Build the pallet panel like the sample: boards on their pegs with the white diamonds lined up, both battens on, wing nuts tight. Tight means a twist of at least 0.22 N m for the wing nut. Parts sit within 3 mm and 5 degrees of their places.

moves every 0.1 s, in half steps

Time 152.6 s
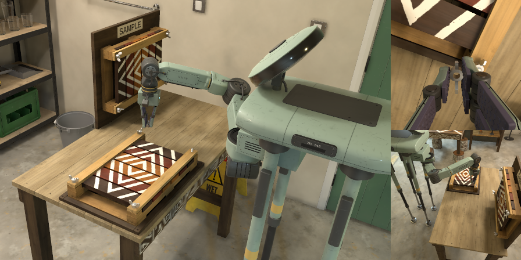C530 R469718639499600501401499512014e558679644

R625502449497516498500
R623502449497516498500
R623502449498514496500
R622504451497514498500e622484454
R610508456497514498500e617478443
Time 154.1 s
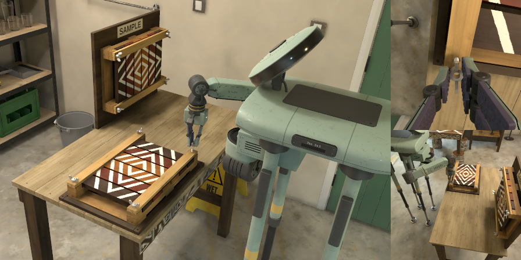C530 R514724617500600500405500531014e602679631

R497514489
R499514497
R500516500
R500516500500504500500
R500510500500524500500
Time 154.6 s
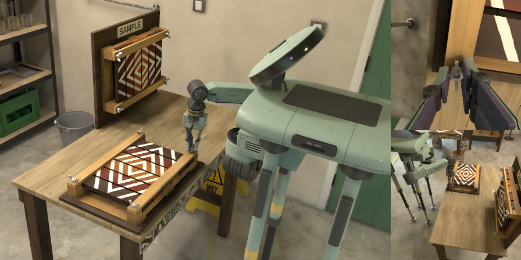C530 R514729615500600500405500532014e602681632

R500502500500546500500
R500502500500568500500
R500502500500582500500
R500502500500588500500e504478486
R500502500500586500500e501500498
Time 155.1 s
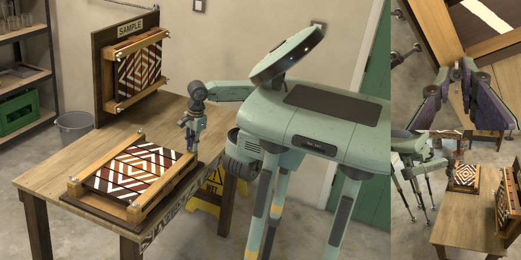C530 R514729615500600500442500582014e603673628

R500502500500572500500e501510505
R500502500500554500500
R500502500500530500500
hold
hold
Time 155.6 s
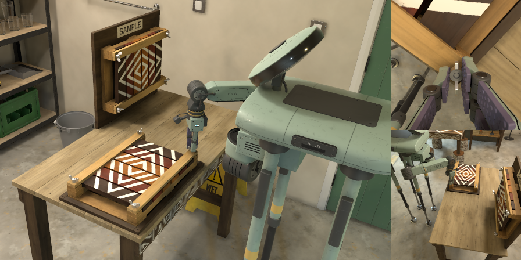C530 R514729615500600500479500598014e603673628

R500502500500500500526
hold
hold
hold
hold
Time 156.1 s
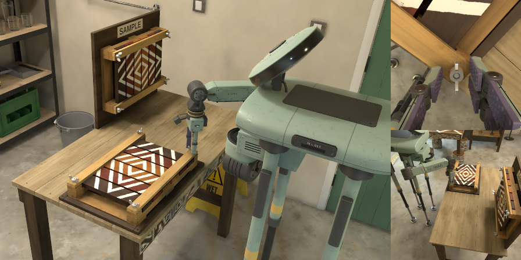C530 R514729615500600500479500598038e603673628

hold
R497500501
R476500505500494500500
R454500510500488500500
R455500525500486500500
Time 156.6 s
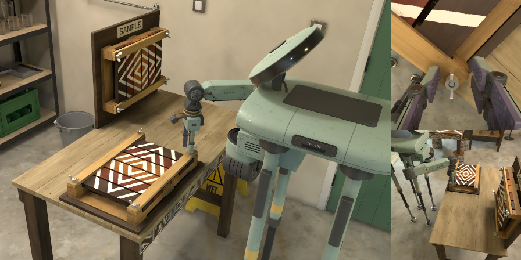C530 R509729616500600500475500597040e598672631

R471500541500486500500
R496500546500484500500
R514500543500484500500
R531500534500486500500
R542500520502486501500
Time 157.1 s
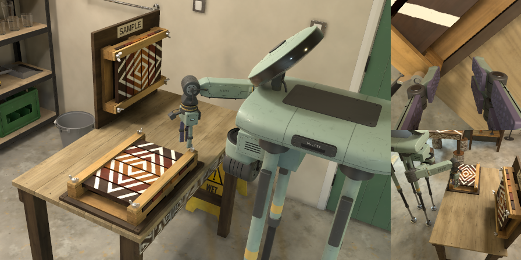C530 R509729627500600499462501592040e598677632

R545500499502484501500
R539500474500484500500
R525502457501484498500
R509500450501484498500
R483500453498484499500
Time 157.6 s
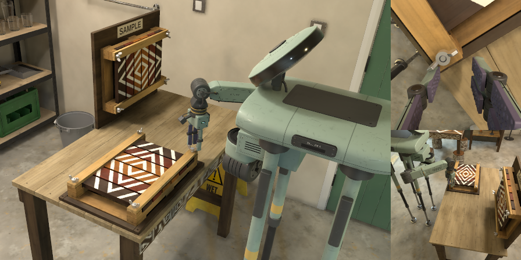C530 R517729620500600501449499586040e606679629

R463500464498486499500
R450500478500486500500
R447500492500486500500
R455500518500486500500
R464500537499486502500
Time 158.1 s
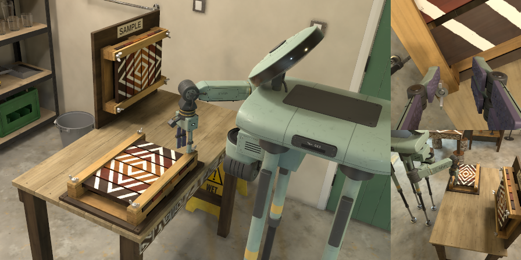C530 R505729616501600500437500578041e592677636

R488500544499486502500
R515500541500484500500
R533500538502484501500
R541500529502486501500
R543500502500486500500
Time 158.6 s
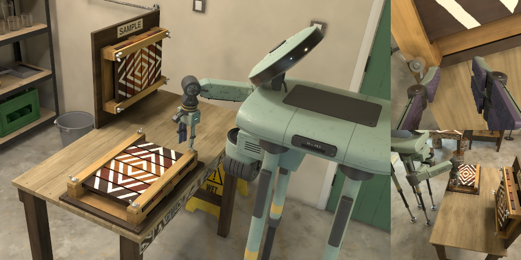C530 R509729626500600500427500569040e598683635

R539500477500484500500
R526500460500484500500
R511500451501486498500
R489500447501484498500
R471500455498484499500
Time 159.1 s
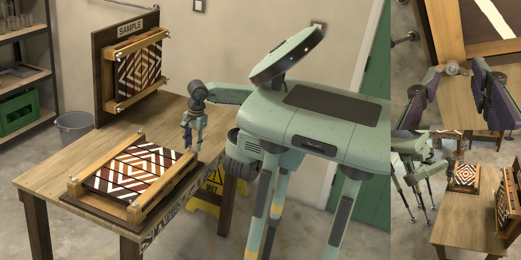C530 R513729616500600501418499557040e601684634

R458500473498486499500
R452500495500486500500
R453500517499486502500
R461500531499486502500
R483500541500486500500e494508506
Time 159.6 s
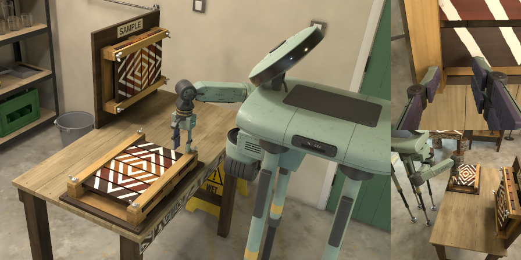C530 R502729616500600500411500546040e588683639

R509500545500484500500e518512497
R528500540500484500500e536516491
R538500527502486501500e546502481
R545500506502486501500e555486470
R547498483500484500500e549488471
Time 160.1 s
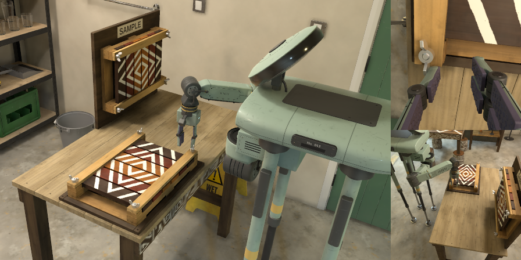C530 R509729624500600500406500533040e597684636

R533500464500484500500
R511500451500486500500
R493500445499486497500
R481500449499486497500
R464500467500484500500
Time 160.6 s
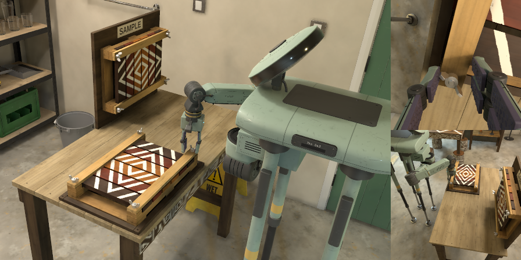C530 R511729612500600501402500519040e597682635

R452500488499484502500
R453500512497486501500
R463500532497486501500
R479500543500486500500
R499500546502484501500
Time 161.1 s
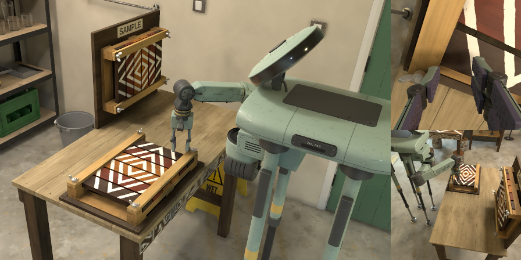C530 R501729615500600499400500505040e587683640

R520500537502484501500e530514492
R537500524500486500500e549498480
R549500508500486500500e558484469
R550500490500484500500e554494471
R535500467500484500500e531500483
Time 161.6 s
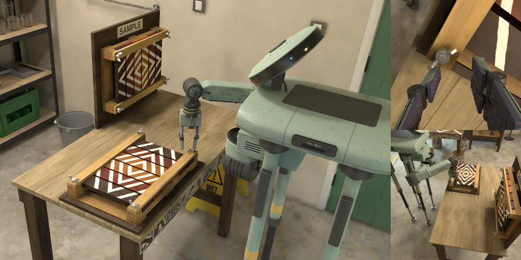C530 R511729620500600500400500491040e599683635

R517500452501486498500
R498500448501486498500
R489500459500486500500
R501502491
R517504522498498499500
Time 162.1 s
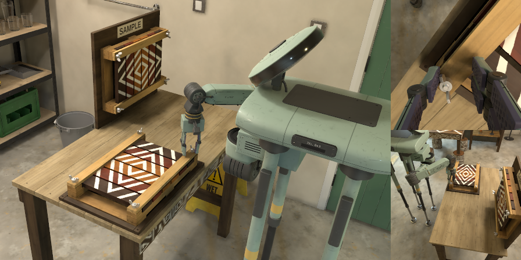C530 R512729611500600501402500479040e598682635

R516502524
R506500510
hold
R500500500
R500500500500500500460
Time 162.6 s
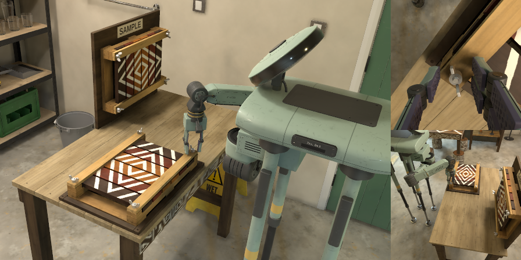C530 R514729614500600500402500479040e600684634

hold
hold
hold
hold
hold
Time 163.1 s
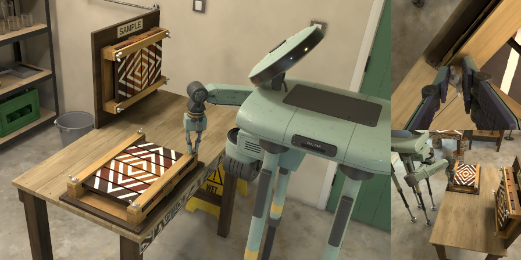C530 R514729614500600500402500479016e601684634

hold
hold
R500500500500504500500
R497500501500524500500
R496500500500550500500
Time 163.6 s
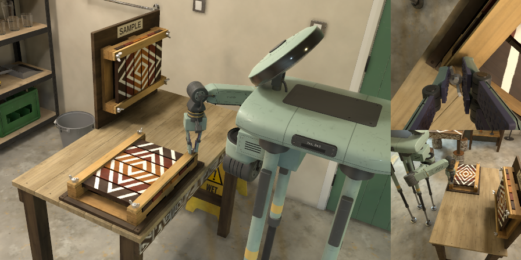C530 R514729614500600500401500486015e601683634

R496500500500574500500
R495500501502588501500e509444473
R495500501502594501500e505460480
R494500503500596500500e501480491
R495500504500594500500e498502503
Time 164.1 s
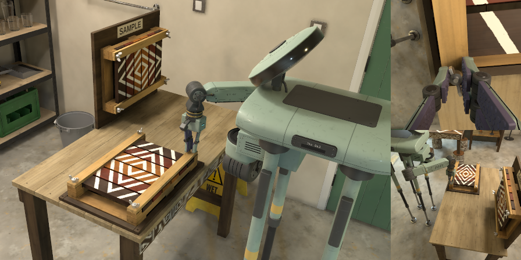C530 R513729614500600500421500561015e602673629

R495500504500594500500e499498502
R497500505502594501500e499502502
R497500505502596501500e501506503
R499500506500596500500e500500500
R499500506500598500500e501504503
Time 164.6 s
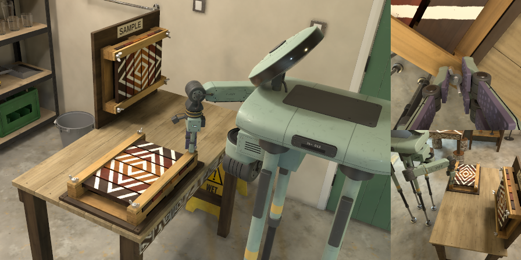C530 R512729615500600500496500600015e601674630

R500500504502596501500e503492495
R501500505502596501500e505498496
R501500505500580500500e505498496
R501500503500562500500
R501500503500536500500
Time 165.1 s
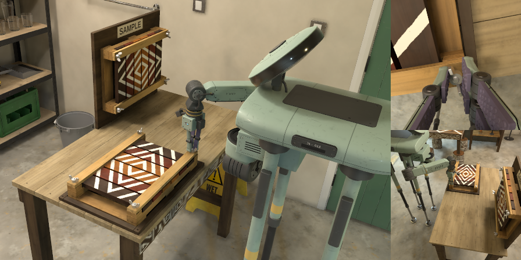C530 R513730616500600500564500577015e602673629

hold
hold
R500500500500504500521
hold
hold
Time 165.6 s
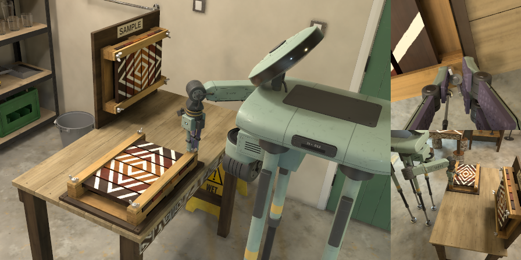C530 R513730616500600500568500573018e602672628

R500500500
hold
hold
hold
hold
R500474500
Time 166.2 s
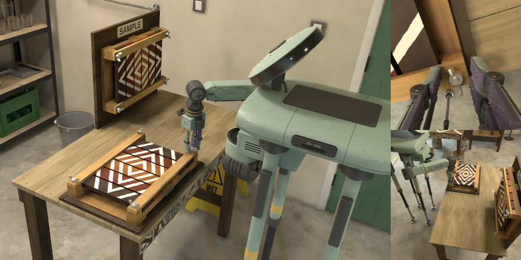C530 R513730616500600500569500572036e602672628

R497448494500494500500
R483450462500464500500
R467466430500432500500
R458482413500414500500
R457490407500408500500
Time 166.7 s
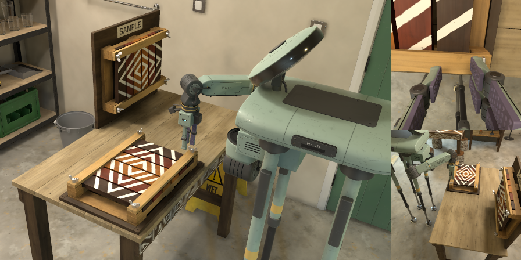C530 R507719604500600500533500594036e591670633

R455496406500408500500
R456498405498406499500
R457500407498408499500
R457502407499408502500
R457502407499408502500
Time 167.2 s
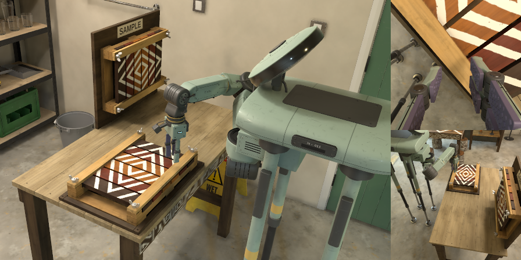C530 R495719579500600501449499586036e558671641

R458502406498408499500
R456502405498408499500
R456502409497412501500
R456502409497410501500
R456502409499408502500
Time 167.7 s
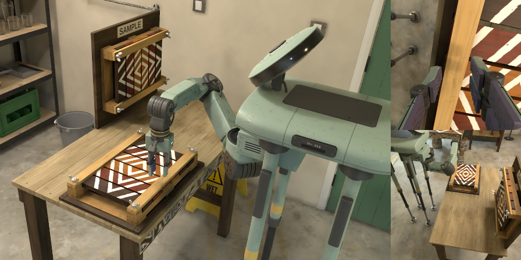C530 R483719554501600500402501518036e521673634

R455502406499408502500
R457500407499410502500
R458500410499412502500
R461502417499416502500
R468502432500432500500
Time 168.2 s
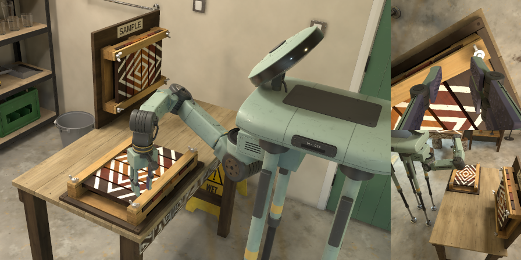C530 R471719529500600500421500438036e492679614

R477500452500452500500
R487500474497474501500
hold
R499500502499500502500
hold
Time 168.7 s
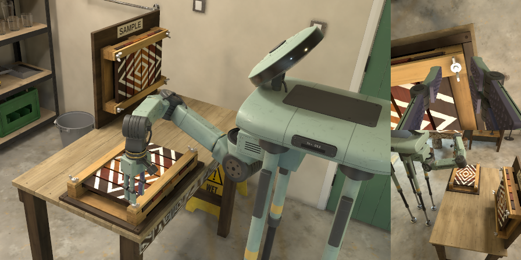C530 R468719523500600500437500422036e487681608

R500504500
R500522500500506500500
R500542500500512500500
R500546500
R499540502
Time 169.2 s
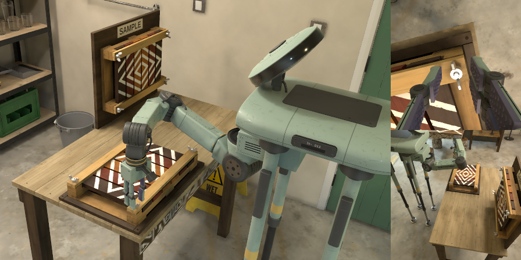C530 R468727523500600500433500425036e486683609

R500522500
hold
R500500500
hold
R500500500500500500464
hold
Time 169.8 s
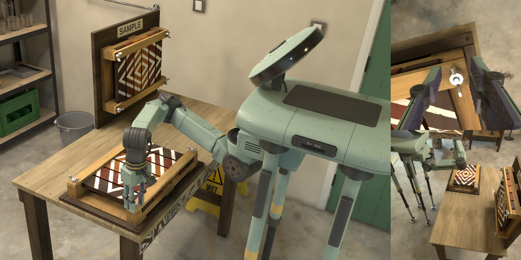C530 R468729523500600500433500425035e486685610

hold
hold
hold
R500500500
hold
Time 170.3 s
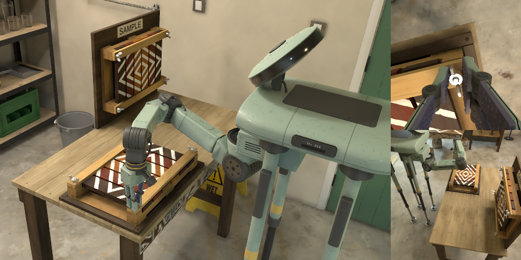C530 R468729523500600500433500426015e486685610

hold
R500500500500504500500
R498500499500524500500
R498500499500548500500
R497500498500570500500
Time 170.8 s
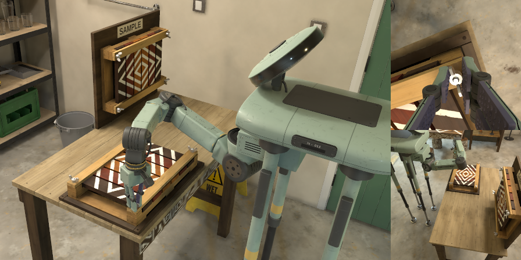C530 R468729522500600500421500438015e487683610

R497500498500582500500
R497500498500588500500
R496500500500590500500
R496500500500590500500e508478498
R496500500500592500500e500498500
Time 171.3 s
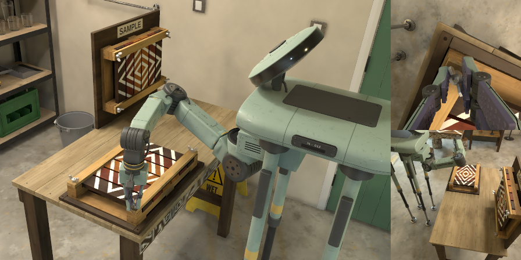C530 R467730522500600500401500512015e490674609

R495500501500590500500e501496498
R496500502500588500500e499506502
R496500502500578500500e499506502
R499500502500560500500
R499500502500534500500
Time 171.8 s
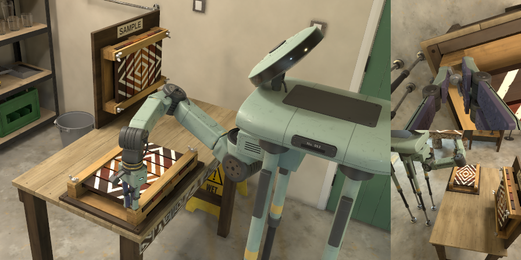C530 R466730522500600500431500572015e490675609

hold
hold
R500500500500504500521
hold
R500500500500504500500
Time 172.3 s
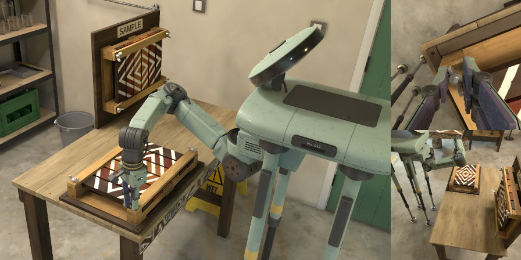C530 R466730523500600500435500576019e490674609

hold
hold
hold
hold
hold
R500474500
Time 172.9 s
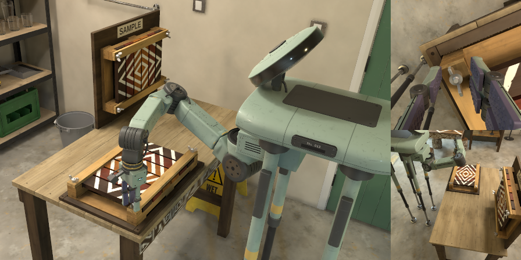C530 R466730523500600500436500577036e490674609

R494450503500494500500
R463450520500464500500
R429464537500432500500
R407480547500414500500
R403492550500410500500
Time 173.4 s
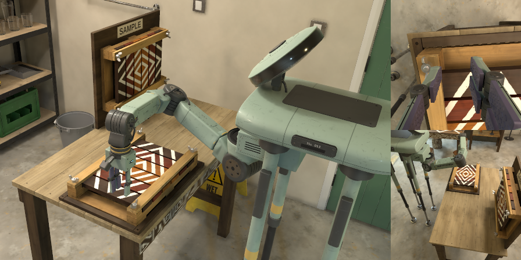C530 R453719529500600500410500544036e489677610

R402498552502408501500e490516497
R404502553502408501500e492506493
R401502553501406503500e493496489
R400504552501408503500e489500484
R403502550501410503500e483506478
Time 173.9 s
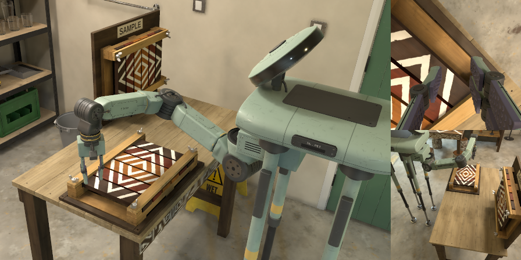C530 R427719543501600500407500462036e486680608

R413504546501416503500
R433504535501434503500
R453502525502454501500
R474500513502476501500
hold
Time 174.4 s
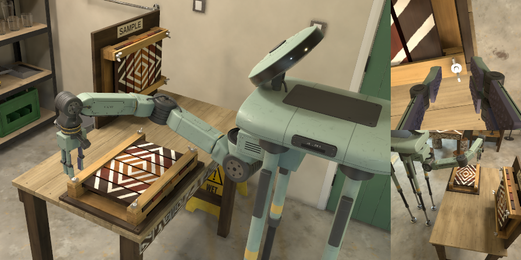C530 R411719552501600500439500421036e482682602

hold
hold
R500524500
R500544500
R500550500
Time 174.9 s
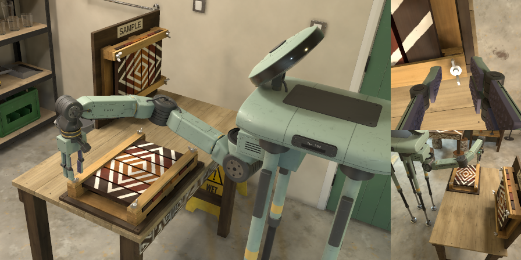C530 R411724552500600500439500421036e482685603

R500538500
R500522500
hold
R500500500
hold
R500500500500500500464
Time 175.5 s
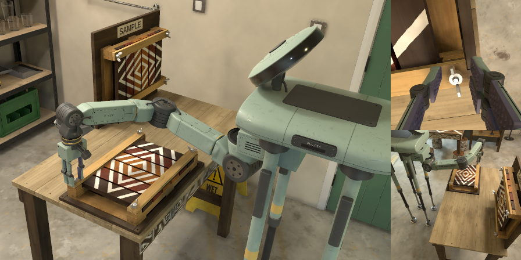C530 R411729552500600500439500421036e482687604

hold
hold
hold
hold
hold
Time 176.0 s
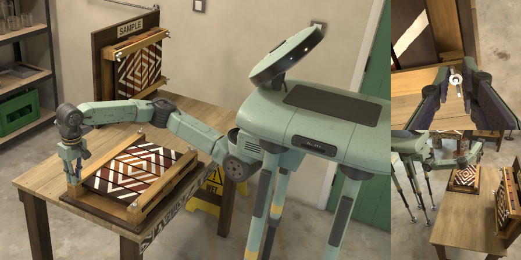C530 R411730552500600500439500421016e482687604

hold
hold
R500500500499504502500
R500500500499524502500
R499500497500548500500
